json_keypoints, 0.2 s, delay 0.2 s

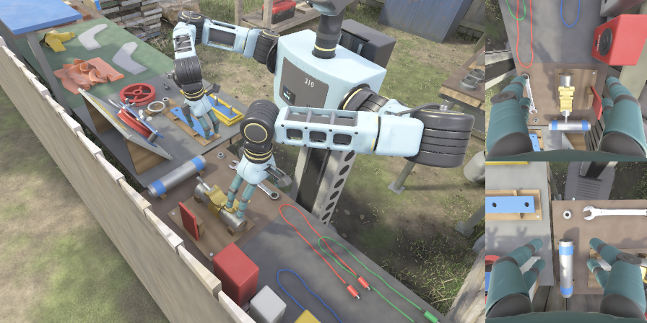R 386 -148 179, -14 -3 -99, -18 98 0, 67, tips 19 -41 131, 19 42 131, -19 42 131, -19 -42 131. L 428 202 232, 0 0 -100, 98 18 0, 112, tips 19 66 131, 19 -66 131, -19 -66 131, -19 66 131. Base. Camera 714 557 809, -40 -57 -72, -83 55 2
{"right": {"points": [403.4, -144.8, 298.1, 393.6, -191.3, 179.6, 378.4, -105.6, 179.3], "thumb": [18.6, -41.5, 130.9], "index": [18.6, 41.7, 131.2], "middle": [-18.6, 41.7, 131.2], "ring": [-18.6, -41.7, 131.2]}, "left": {"points": [428.6, 202.3, 352.1, 492.8, 213.8, 231.8, 363.2, 190.4, 232.4], "thumb": [18.6, 66.1, 131.0], "index": [18.6, -66.1, 131.0], "middle": [-18.6, -66.1, 131.0], "ring": [-18.6, 66.1, 131.0]}, "base": [0.0, 0.0, 0.000]}

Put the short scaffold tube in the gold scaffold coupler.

{"right": {"points": [452.6, -138.4, 231.0, 443.4, -184.1, 112.1, 428.1, -98.0, 112.3], "index": [18.6, 42.1, 131.4], "middle": [-18.6, 42.1, 131.4], "ring": [-18.6, -42.1, 131.4]}, "left": {"points": [428.5, 202.2, 352.1, 492.7, 213.6, 231.8, 363.1, 190.2, 232.5]}}
